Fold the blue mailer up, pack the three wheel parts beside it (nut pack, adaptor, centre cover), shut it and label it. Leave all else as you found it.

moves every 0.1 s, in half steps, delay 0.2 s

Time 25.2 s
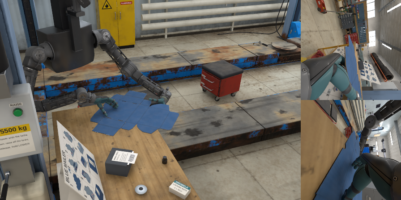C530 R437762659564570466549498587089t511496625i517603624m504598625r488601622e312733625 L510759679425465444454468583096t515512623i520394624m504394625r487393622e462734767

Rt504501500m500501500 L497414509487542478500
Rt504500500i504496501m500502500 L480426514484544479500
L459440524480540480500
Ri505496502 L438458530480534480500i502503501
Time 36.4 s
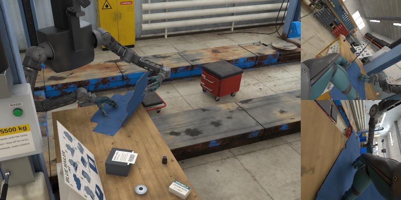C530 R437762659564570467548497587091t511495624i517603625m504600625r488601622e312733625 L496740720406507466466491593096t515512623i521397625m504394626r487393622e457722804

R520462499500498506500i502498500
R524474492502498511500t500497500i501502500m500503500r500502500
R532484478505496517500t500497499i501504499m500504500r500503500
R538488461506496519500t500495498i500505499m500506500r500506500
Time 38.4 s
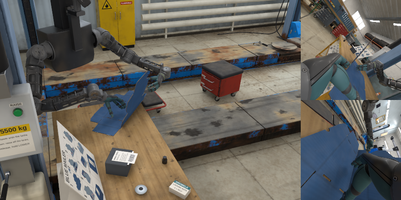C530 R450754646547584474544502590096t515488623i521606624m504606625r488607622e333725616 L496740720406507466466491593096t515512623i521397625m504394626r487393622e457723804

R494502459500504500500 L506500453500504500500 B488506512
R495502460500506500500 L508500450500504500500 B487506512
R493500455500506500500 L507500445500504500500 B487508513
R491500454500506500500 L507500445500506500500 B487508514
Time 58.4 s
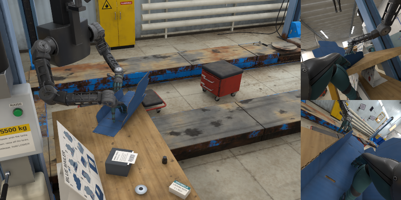C530 R451761643507600498538499593096t516492623i521606624m504606625r488607622e354714629 L437764723485573433476563574096t515512623i521396625m504394625r488393621e400724851

Rt499500500 L498502506
Rt499500500 L497502508
Rt500501500 L497502509
Rt500501500 L497502508
Rt500501500
Rt500500501
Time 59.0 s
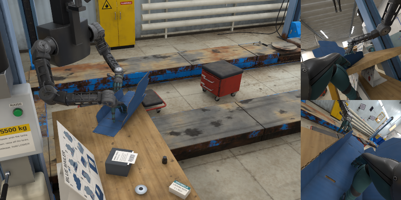C530 R451761643507600498538499593096t516492623i521606624m504606625r488607622e354714629 L437764724485573433476563574096t515512623i521396625m504394625r488393621e400724851

Rt500500501
Rt500500501
Rt500500499
Rt500500499
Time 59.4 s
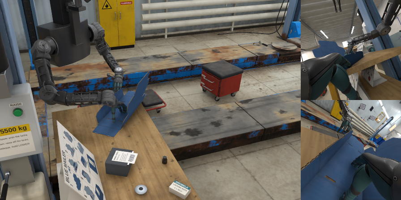C530 R451761643507600498538499593096t516492624i521606624m504606625r488607622e354714629 L437764724485573433476563574096t515512623i521396625m504394625r488393621e400724851

hold
hold
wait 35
Rm502503501 L521488501516508504500e583480513
L546474498530518507500
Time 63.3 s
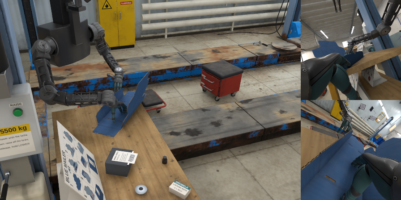C530 R451761643507600498538499593096t516492623i521606624m504607625r488607622e354714629 L437764724485573433476563574096t515512623i521396625m504394625r488393621e400724851

L565468492530518505500
Rt500499500 L560476481526512505500
Rt500497501 L546484468519506507500
Rt500496500 L535486455515502505500r499499500
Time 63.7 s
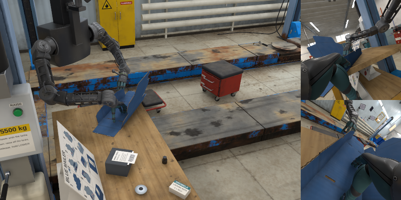C530 R452761643508600498538499593096t515492623i521606624m505606625r488607622e354715629 L447759722476583449484548586096t515512623i521396625m504394625r488394622e429717850

L526486448515504505500
L514484443516506510500
Rt500498499 L502486443516508514500
Rt500499500 L486490444517512519500
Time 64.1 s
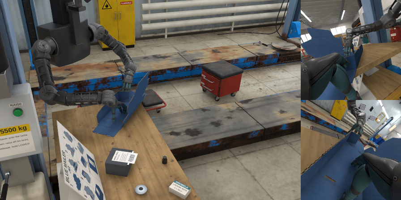C530 R451761643508600498538499593096t515489623i521606624m504606625r488607622e354715629 L454756712470587461485536592096t515512623i521397625m504395625r487393622e439724837

L482494462512510515500i501495498
L488498485505504508500
Rm501503501 Li501495498
hold
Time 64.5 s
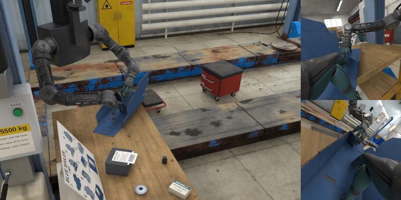C530 R451761642507600498538499593096t515487623i521606624m504607625r488607622e354715629 L452754702458587472488525596096t515512623i521396625m504394625r487393622e445728825

Rm501503501 Li501495498
Rt500501500
Li501495498
hold
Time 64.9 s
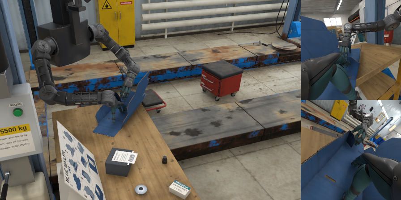C530 R451761643508600498538499593096t515487623i521606624m504607625r488607622e354715629 L451754702458586472488525596096t515512623i521395625m504394625r487393622e445728825

Rt501501500
hold
Li500496498
Rt501501500
Rt500502501
Rt500502501
Rt500503501
Rt500503500
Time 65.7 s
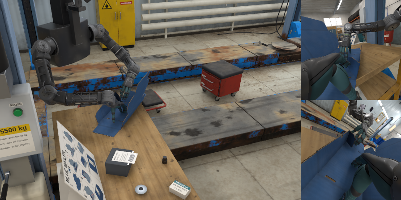C530 R451761643508600498538499593096t516489623i521606624m504607625r488607622e354715629 L452754702458586472488525596096t515512623i521395624m504394625r487393622e445728825

hold
Rm502502501
Rt500503501
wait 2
Li501495498
Rt500502500
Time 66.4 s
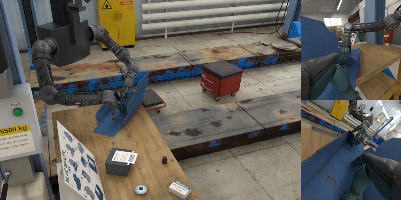C530 R451761643507600498538499593096t515491623i521606624m504607625r488607622e354715629 L452754702458586472488525596096t515512623i521394624m504394625r487393622e445728825

Rt500501500
hold
hold
Rt501502501m501501501
hold
hold
Rt500501500
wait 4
Rt501501500
Rm502501501
hold
hold
hold
Li500498498
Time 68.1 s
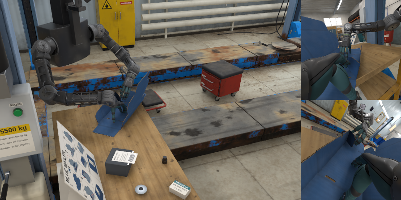C530 R451761643507600498538499593096t516491623i521606624m504607625r488607622e354715629 L452754702458586472488525596096t515512623i521393624m504394625r487393622e445728825

hold
Rm502501502
hold
hold
Rt500501500 Li501495498
hold
Li501495497
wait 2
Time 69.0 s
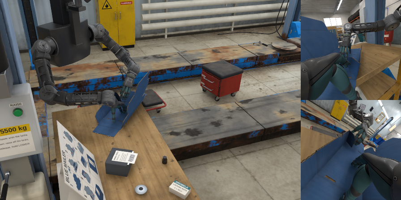C530 R451761643508600498538499593096t516491623i521606624m504606625r488607622e354715629 L452754702458586472488525596096t515512623i521393623m504394625r487393622e445728825

hold
Rm501501501
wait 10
Li500495497
hold
Rm502502501
hold
hold
Li501496498
hold
hold
hold
hold
L499500508
L513498528503500503500
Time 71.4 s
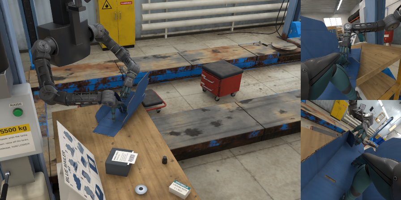C530 R451761643507600498538499593096t516491623i521606624m504607625r488607622e354715629 L452754702458586472488525596096t515512623i521392623m504394625r487393622e445728825

L533494550506500507500
L559490560510498508500i500497499
Rt500501500 L580488561509496510500i500501500
Rm502501502 L589492565507496509500i500502501
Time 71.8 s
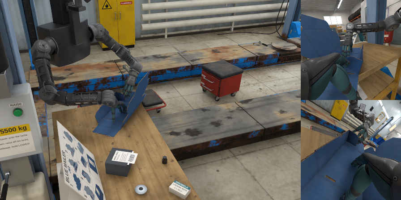C530 R451761643507600498538499593096t515491623i521606624m504607625r488607622e354715629 L459753710455586476486520597096t515512623i521392623m504394625r487393622e447723829

L588500568508496507500
L587504553506496507500
L589506530504496506500
L588506492504494508500
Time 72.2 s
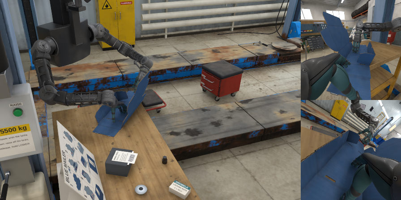C530 R451761643508600498538499593096t516492623i521606624m504606626r488607622e354715629 L478752723451584478482515597096t515512623i521394624m504394625r487393622e450718832

L579506459504492508500
Rm501502501 L546510438504496506500
L510516433502500505500
L483518443502500505500
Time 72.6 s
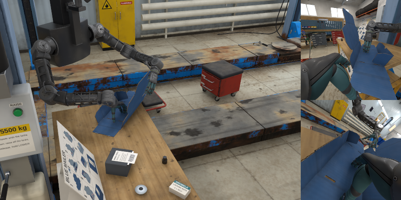C530 R452761643508600498538499593096t516492623i521606624m504606626r488607622e354715629 L495753715446581478478512597096t515512623i521394624m504394625r487393622e457720817

L469514463
L458504504498496495500
Rm501501501 L445496533492492486500
L434492535493490485500
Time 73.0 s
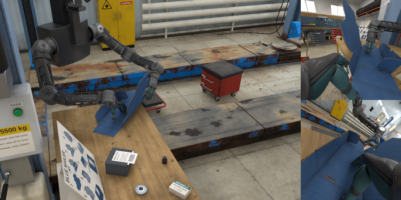C530 R451761643507600498538499593096t516492623i521606624m504607625r488607622e354715629 L489755707446581477477512597096t515512623i521394624m504394625r487393622e457723813

L426490516492492486500
L428492493492492486500
L432496477492492486500i501501500
Rm501502501 L442500460493492485500
